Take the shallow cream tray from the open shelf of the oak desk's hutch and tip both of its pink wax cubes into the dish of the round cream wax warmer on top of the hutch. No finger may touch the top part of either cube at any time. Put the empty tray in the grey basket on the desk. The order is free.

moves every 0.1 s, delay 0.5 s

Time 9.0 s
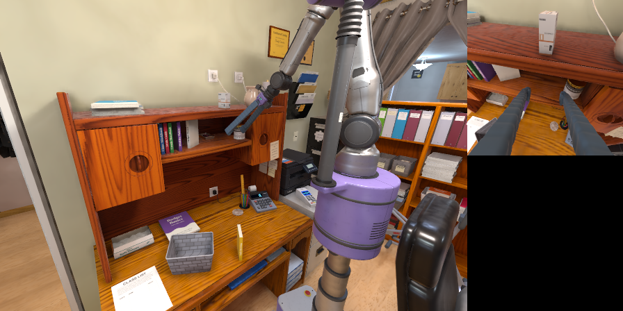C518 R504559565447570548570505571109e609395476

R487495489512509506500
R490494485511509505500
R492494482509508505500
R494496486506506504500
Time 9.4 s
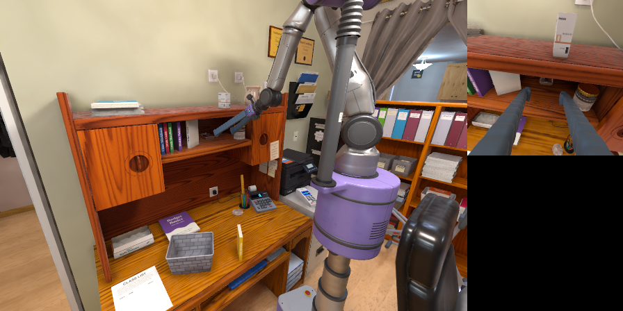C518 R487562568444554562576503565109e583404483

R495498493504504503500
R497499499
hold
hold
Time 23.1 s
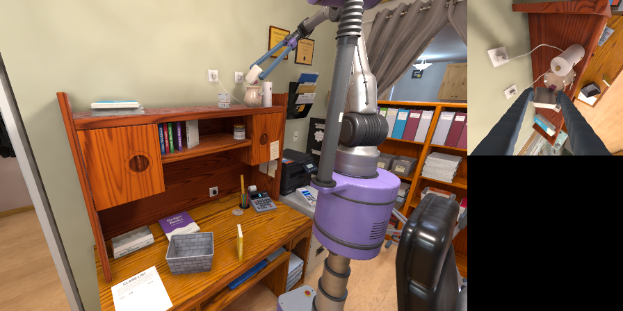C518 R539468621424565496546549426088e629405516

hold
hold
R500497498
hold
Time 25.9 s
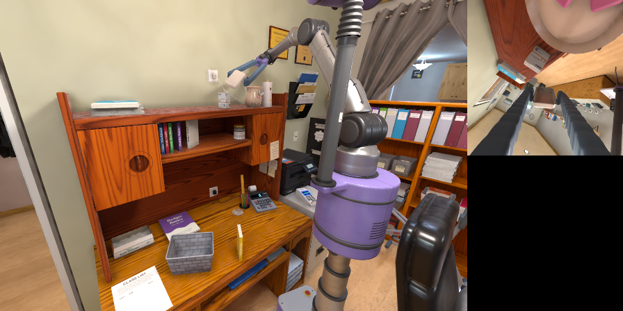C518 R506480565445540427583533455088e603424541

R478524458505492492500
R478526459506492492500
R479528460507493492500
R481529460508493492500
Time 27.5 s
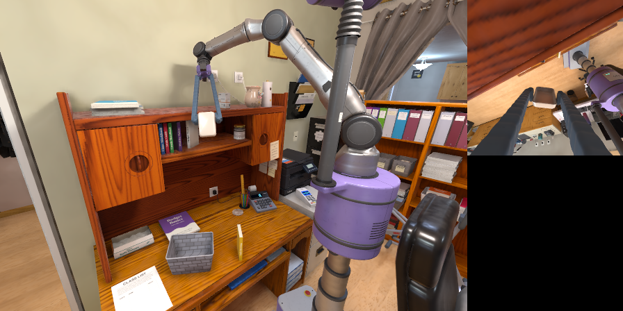C518 R467535496511583445599490505088e550429504

R475544486517498503500
R475545488517498504500
R475544489516497505500
R475544490515497506500
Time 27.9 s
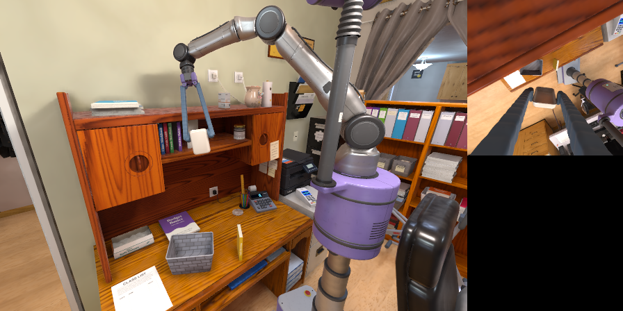C518 R458555486520593469598482507088e540432489

R474545491514497507500
R476546492512497507500
R479547492510497507500
R482549492508497507500
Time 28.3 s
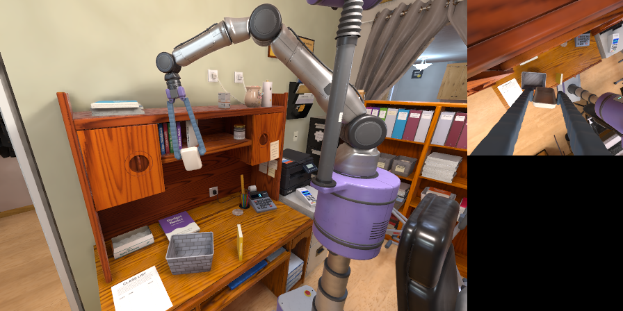C518 R448576481518598496598482507088e532436473

R486550493507497507500
R491551493505497506500
R495552494504498506500
R500553495502498505500
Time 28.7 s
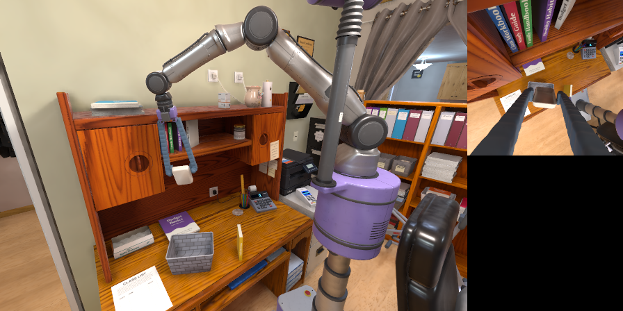C518 R437596477510598517599488508088e525443459

R504553496501498503500
R509553497500499502500
R512552498
R517550500499500501500
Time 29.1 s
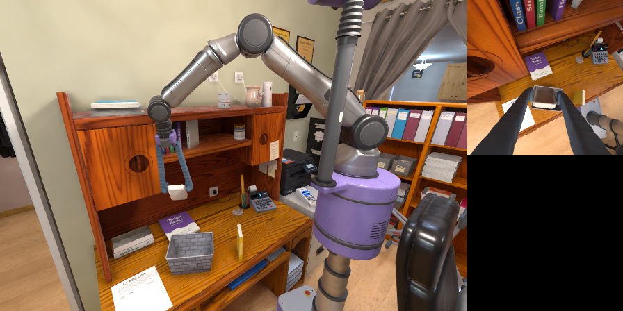C518 R431619474501596527599496512088e518451451

R519548500
R519543501498501500500
R517536502498501499500
R512524502
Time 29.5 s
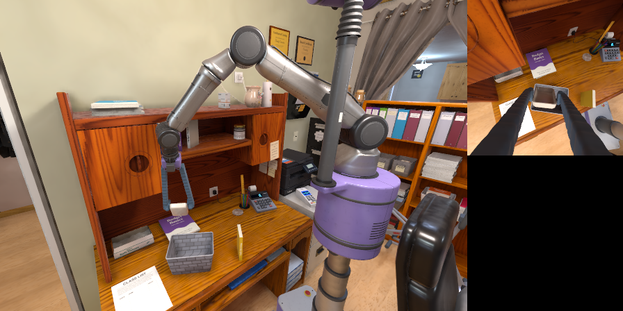C518 R434643472496596529599500514088e512461447

R506513502
R503505500
hold
R500498500
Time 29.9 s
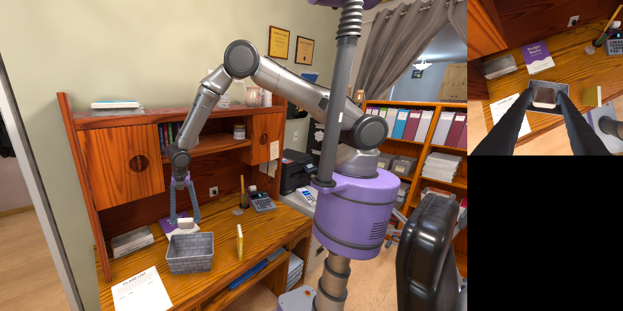C518 R441663472496596528599501513088e507471447

hold
hold
hold
R500498500
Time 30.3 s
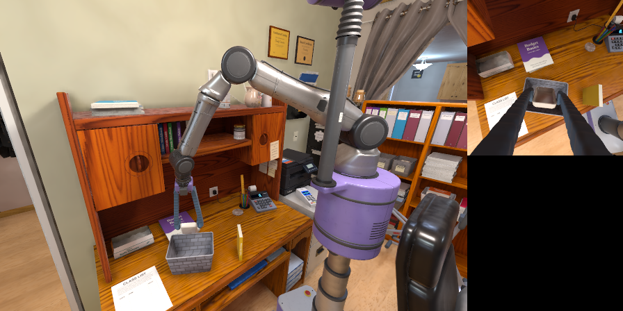C518 R444670473496596527599500513088e505475448

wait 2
R500503503499501499500
R501508505
R501518509498501500500
R501526510498500501506
R501531508498500501500
R500533506
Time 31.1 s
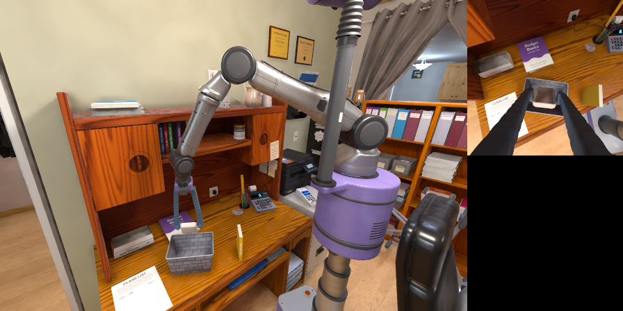C518 R443669473496596527599500513088e505475448

R500534503500500500500
R500534501
R499534501
R500534501
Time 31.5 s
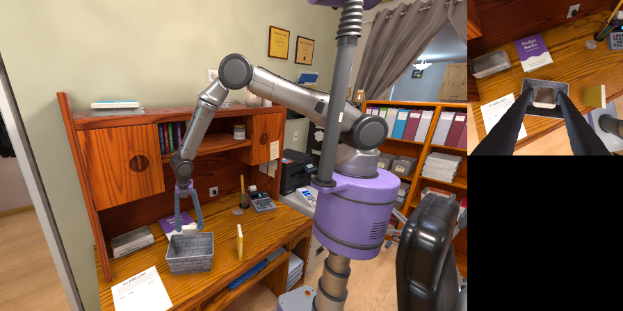C518 R444677477498597525599499511088e502481452

R500529501
R500524500
R500517497
R501512495
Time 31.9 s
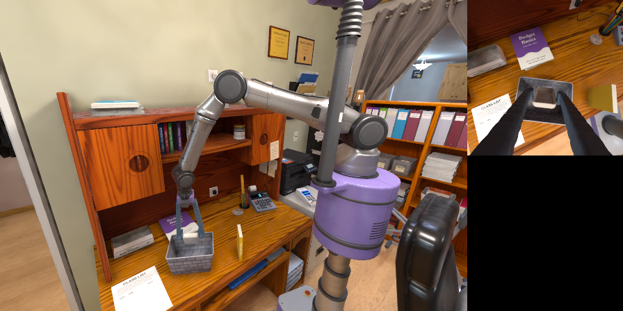C518 R444691479498597524599499511088e497495454

R501509492
R501508490
R501508490
R502508490
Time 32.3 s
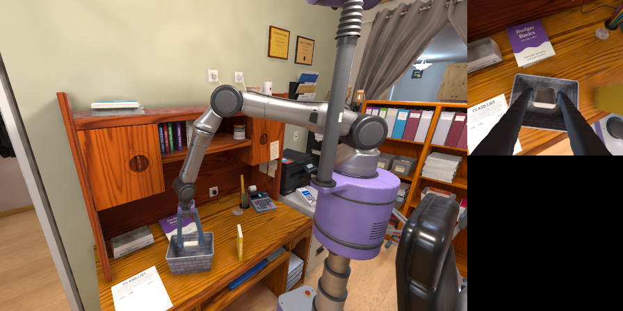C518 R444707479498597524599499511088e494507454

R502508490
R502508490
R501509490
R501510491
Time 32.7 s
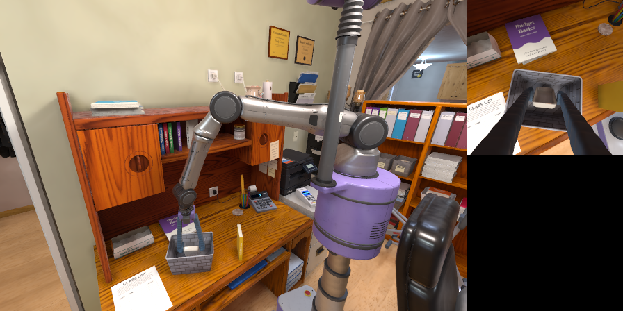C518 R444712476498597524599499511088e493511452

R501513494499500501500
R501515496
R501514497
R501513497
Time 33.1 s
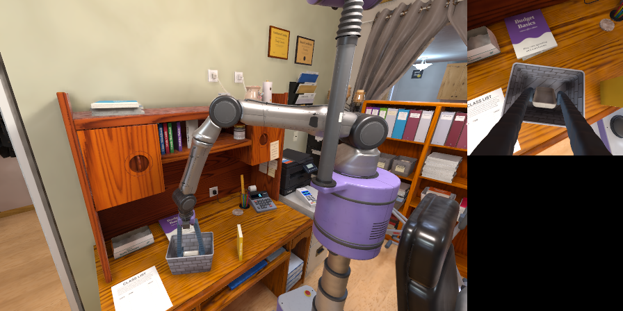C518 R444716472498597524599499511089e493515449

R500513498
R500513500
R500511500
R501510500
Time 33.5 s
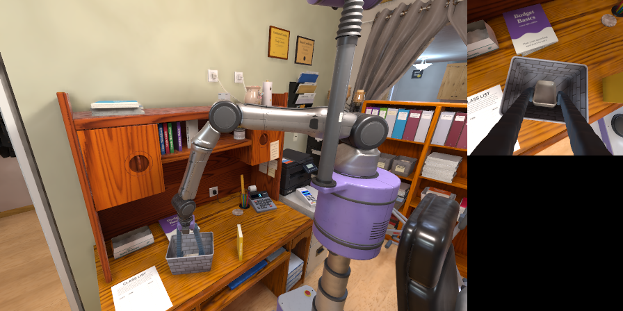C518 R445720469498597524599499511089e493520446

hold
hold
hold
hold
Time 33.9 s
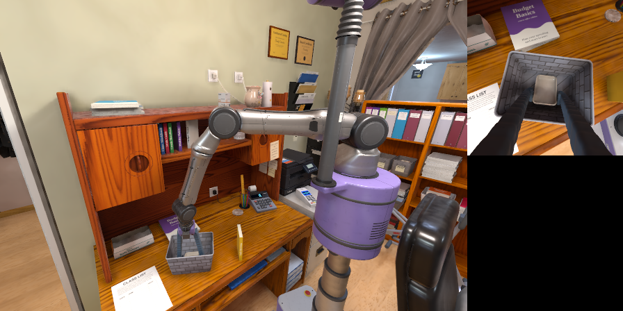C518 R445727468498597524599499511089e492526446

R500499500500500500512
hold
hold
hold
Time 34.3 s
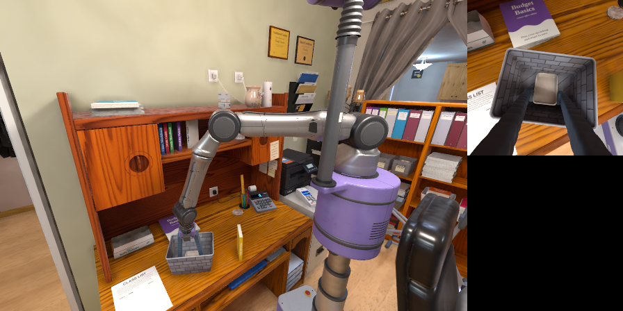C518 R445730468498597524599500511089e492528446

hold
hold
R500497499
R500493498
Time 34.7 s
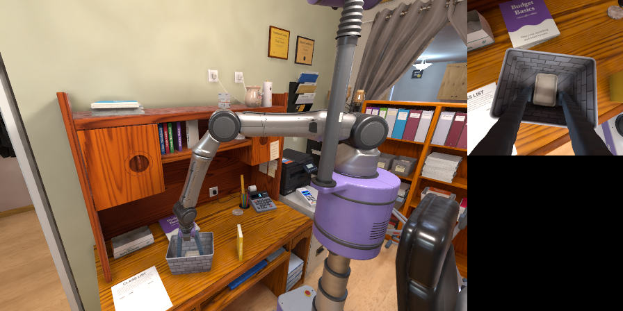C518 R445730468498597524599499511101e492528446

R500485496
R501477494
R502468492
R501459491
R502453490
R502451489
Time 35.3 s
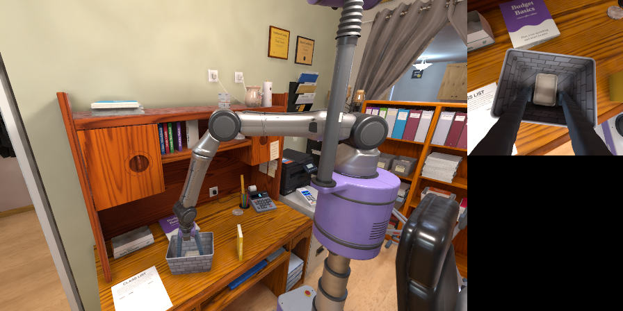C518 R445729468498597524599500511101e492527446

R502450489
R502450489
R502453490
R502460491
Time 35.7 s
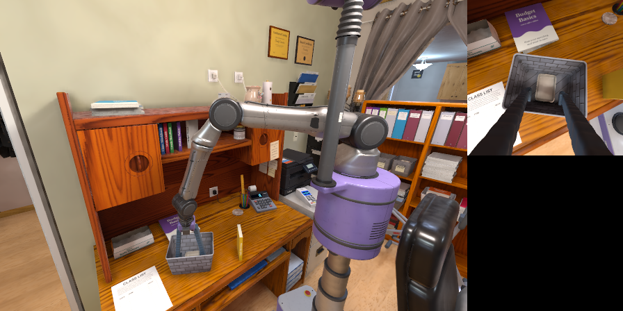C518 R445716465497597524599501511101e493514444

R502470494
R500480496
R500489498
R500495499
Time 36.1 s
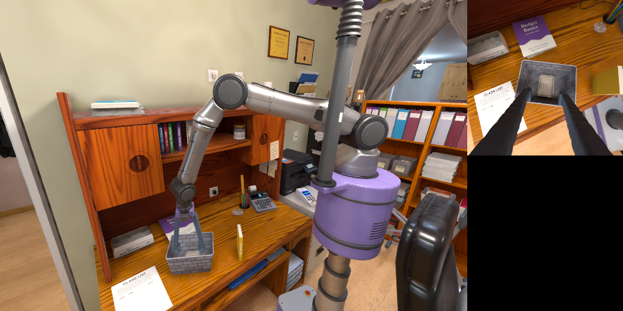C518 R446698460496597524599501511101e498495441

hold
hold
hold
hold
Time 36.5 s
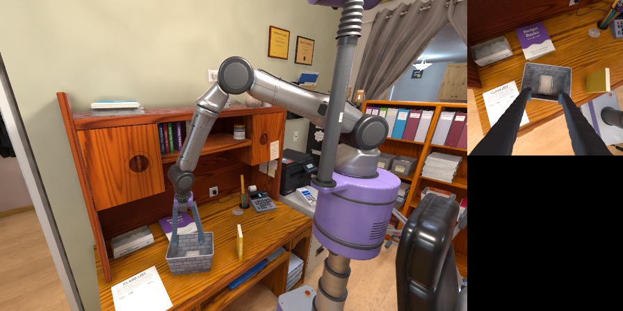C518 R446682457497597524599500512101e502484439

hold
hold
hold
hold
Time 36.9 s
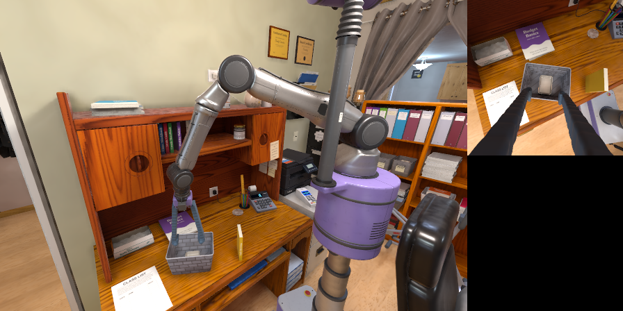C518 R446681457498597524599500511101e502483439

hold
hold
hold
hold
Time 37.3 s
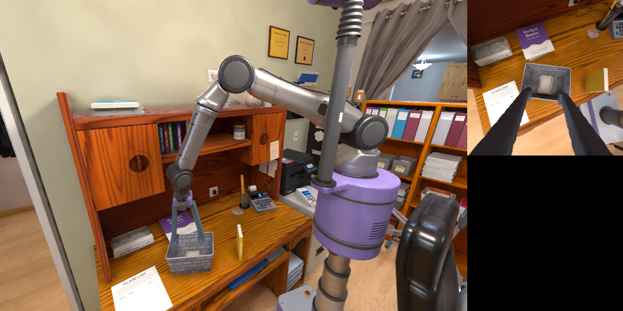C518 R446681457498597524599500511101e502483439

hold
hold
hold
hold
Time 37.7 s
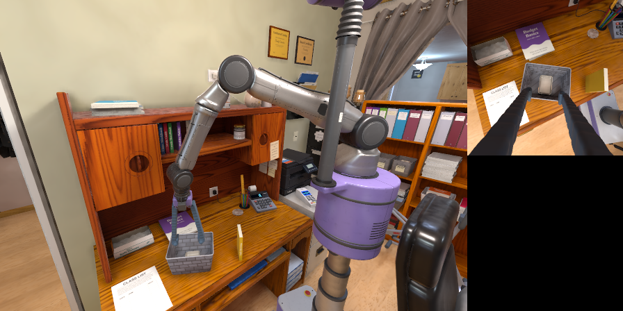C518 R446681457498597524599500511101e502483439

done
